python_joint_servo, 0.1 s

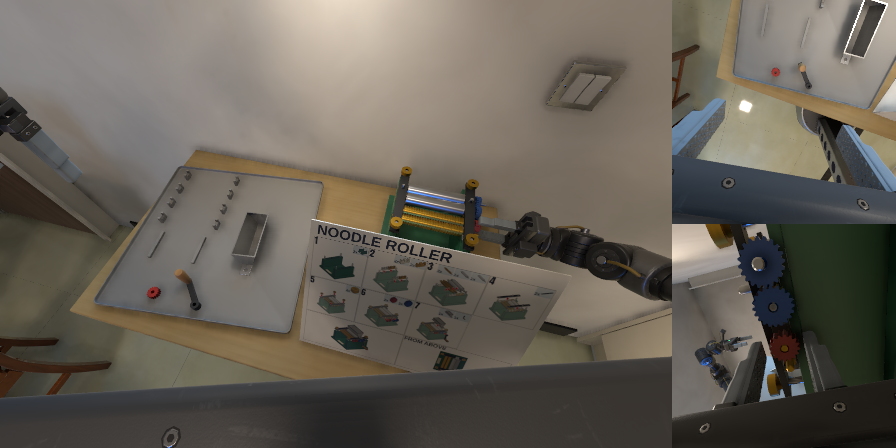R joints 21 64 -56 80 -5 63 136, 467 -362 116, 33 94 -1, -1 -1 -100, 38. L joints 150 50 -134 118 -80 33 136, 422 399 396, 0 0 -100, -17 -98 0, 110. Torso joints 808. Base. Head -3 56. Camera 121 -4 672, 56 -3 -83, -5 -100 0
right.servo_j([0.369, 1.125, -0.980, 1.395, -0.086, 1.099, 2.374])
right.gripper.move(0.038)
left.servo_j([2.612, 0.881, -2.341, 2.054, -1.397, 0.578, 2.372])
left.gripper.move(0.110)
torso.move(0.808)
base.move(0.000, 0.000, 0.000)
head.move(-0.055, 0.977)

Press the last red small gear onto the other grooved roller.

right.servo_j([0.376, 1.177, -0.989, 1.404, -0.099, 1.110, 2.353])
left.servo_j([2.612, 0.881, -2.341, 2.055, -1.397, 0.577, 2.373])
